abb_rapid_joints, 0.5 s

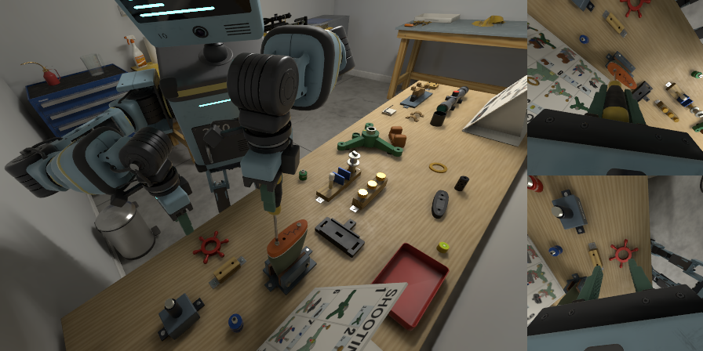R joints 109 43 -76 110 93 -103 132, 455 -190 182, -1 0 -100, -90 -43 0, 46. L joints 137 0 -103 50 -62 97 102, 571 9 303, -1 -1 -100, -80 60 0, 29. Torso joints 450. Base. Camera 867 -66 619, -75 16 -65, 28 95 -9
T_ROB_R: MoveAbsJ [108.9,42.6,-75.8,110.1,92.9,-102.5,132.5], vmax, fine, tool0;
T_ROB_R: g_MoveTo 46.5;
T_ROB_L: MoveAbsJ [136.6,-0.2,-103.3,50.1,-61.7,96.6,102.0], vmax, fine, tool0;
T_ROB_L: g_MoveTo 28.9;
Set_torso [449.9];
Set_base [0.0,0.0,0.0];

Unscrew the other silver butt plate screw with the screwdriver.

T_ROB_L: MoveAbsJ [133.7,0.5,-96.5,50.2,-68.2,99.4,38.2], vmax, fine, tool0;
T_ROB_L: g_MoveTo 0.3;
